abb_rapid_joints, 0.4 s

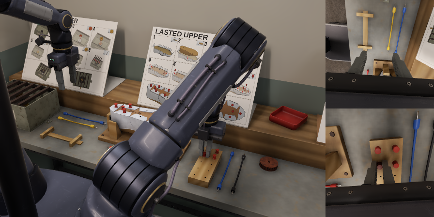R joints 11 47 12 94 -41 46 27, 508 -225 38, 1 0 -100, 1 -100 0, 11. L joints 1 25 -5 91 -20 64 -85, 485 289 200, 0 0 -100, 100 1 0, 54. Torso joints 524. Base. Camera -352 -447 689, 80 35 -49, 40 -91 1
T_ROB_R: MoveAbsJ [11.4,46.7,11.6,93.7,-41.3,46.4,26.6], vmax, fine, tool0;
T_ROB_R: g_MoveTo 11.3;
T_ROB_L: MoveAbsJ [0.7,25.1,-4.5,90.8,-20.3,63.9,-85.3], vmax, fine, tool0;
T_ROB_L: g_MoveTo 54.3;
Set_torso [523.9];
Set_base [0.0,0.0,0.0];

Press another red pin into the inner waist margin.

T_ROB_R: MoveAbsJ [11.2,45.8,11.9,93.8,-40.7,47.3,26.3], vmax, fine, tool0;
T_ROB_R: g_MoveTo 0.0;
Set_base [0.0,0.1,0.0];
